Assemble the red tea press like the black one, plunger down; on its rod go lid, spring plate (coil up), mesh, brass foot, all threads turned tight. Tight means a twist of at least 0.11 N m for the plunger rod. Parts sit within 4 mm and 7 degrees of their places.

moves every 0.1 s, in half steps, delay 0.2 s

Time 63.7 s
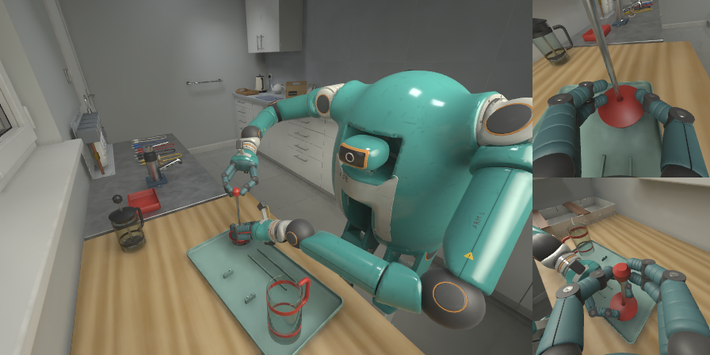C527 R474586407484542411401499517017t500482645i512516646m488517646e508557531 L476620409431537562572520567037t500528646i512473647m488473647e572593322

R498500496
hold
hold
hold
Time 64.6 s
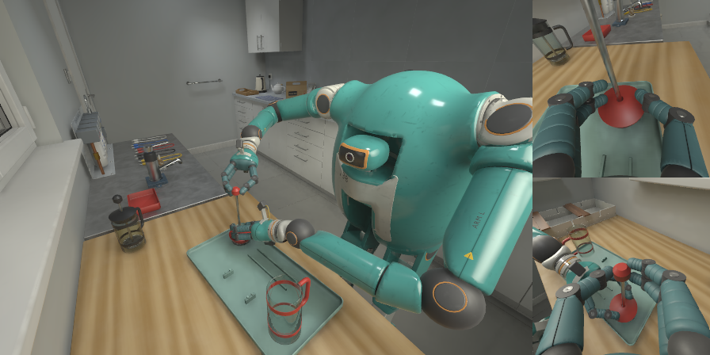C527 R474586407484540410401498517018t500482645i512516646m488517646e509558531 L476620409431537562572520567037t500528646i512473647m488473647e572593322

hold
hold
R502500499 L489498497
L481494494
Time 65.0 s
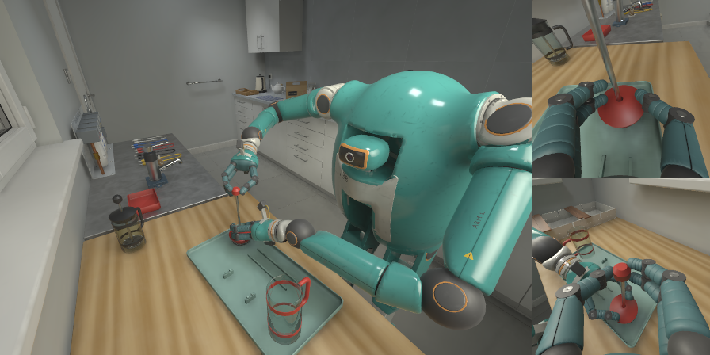C527 R474586407484539409401499517018t500482645i512516646m488517646e509558531 L476620409431537562572520567037t500528646i512473647m488473647e572593322

R502500499 L476492493
L477494492
L485498492
L494500494
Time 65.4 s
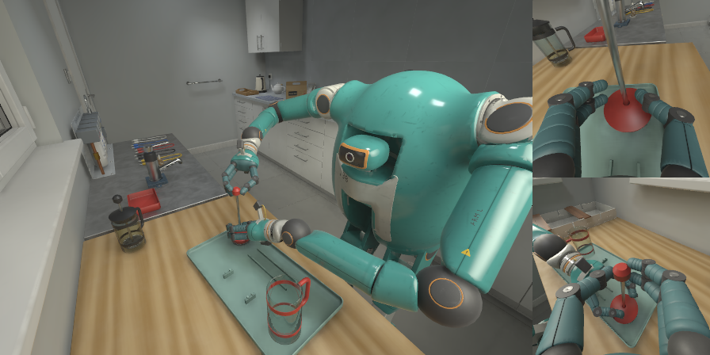C527 R475586407484539409401498517018t500482645i512516646m488517646e509558531 L473619407431538562572520567037t500528646i512473647m488473647e568590321

L498500492
L501498493
L500500496
hold
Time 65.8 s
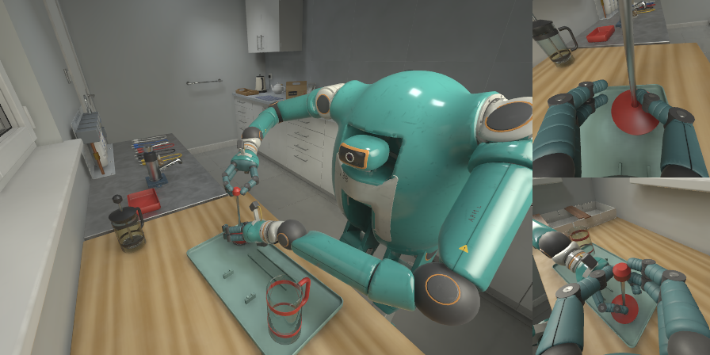C527 R475586407484539409401499517018t500482645i512516646m488517646e509558531 L471619406431538562572520567037t500528646i512473647m488473647e568588320

hold
hold
L501500506
L503500510
Rt500505498 L510502511
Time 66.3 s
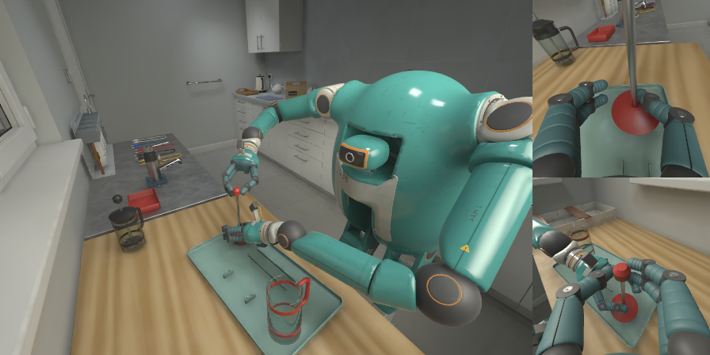C527 R475586407484539409401499517018t500482645i512516646m488517646e509558531 L471619406431538562572520567037t500528646i512473647m488473647e568588320

R498502501503500501500 L518504509
R498506501504500500500 L522506507
L521506505
R499502498 L513504502
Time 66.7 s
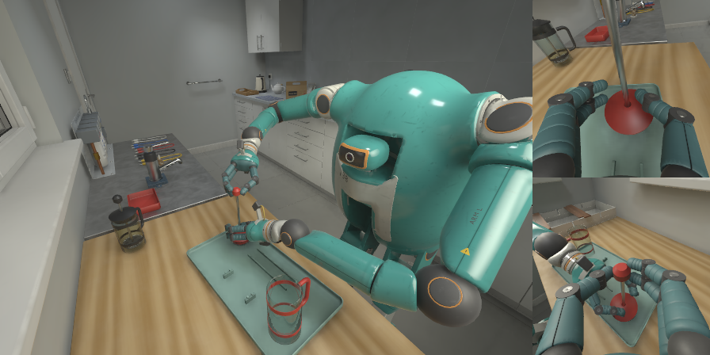C527 R475587407484540410401498517018t500482645i512516646m488517646e509558531 L474619408431538562572520567037t500528646i512473647m488473647e570592321

hold
hold
hold
R501504502
R501506502
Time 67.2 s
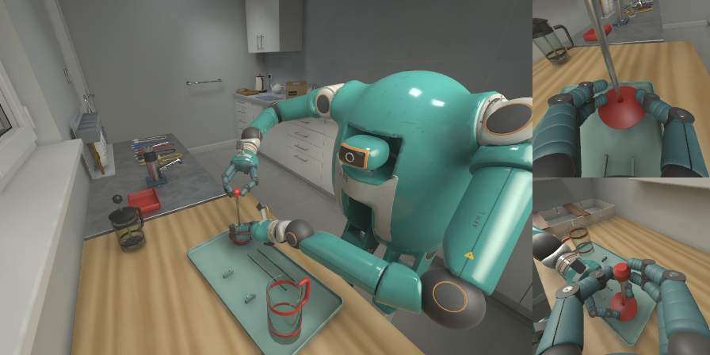C527 R474587407484541410401498517018t500482645i512516646m488517646e509559530 L476620408431538562572520567037t500528646i512473647m488473647e572593322

R500508500
R500506500
R500504500
hold
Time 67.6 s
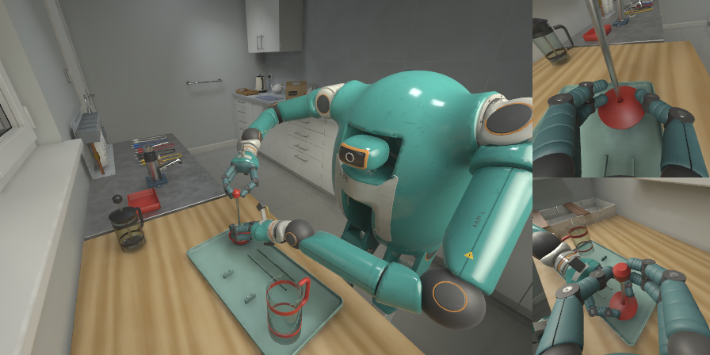C527 R474589407484541410401498517018t500482645i512516646m488517646e509559530 L476620408431538562572520567037t500528646i512473647m488473647e572593322

hold
hold
R500502500t500506498i500495498m500495498 L501506497
L501512497
R500502500 L501516497
